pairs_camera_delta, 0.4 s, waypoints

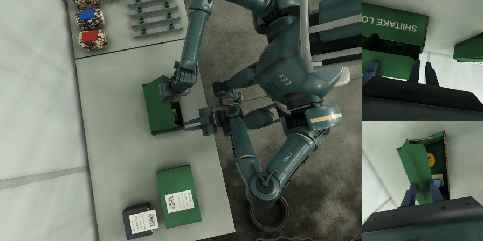R -63 -99 866, -36 20 91, 92 -12 38, 33. L 25 26 879, -88 23 41, 16 97 -19, 15. Base. Camera 1822, 0 -14 -99

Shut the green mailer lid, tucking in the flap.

R: position x=+11 y=-1 z=+23 rotation rx=-1.4 ry=-9.4 rz=+1.9 grip=-1 | L: position x=-5 y=+64 z=-34 rotation rx=-11.7 ry=+13.9 rz=+7.0 grip=+9 | base forward=+0 left=+0 turn_left=+0.0
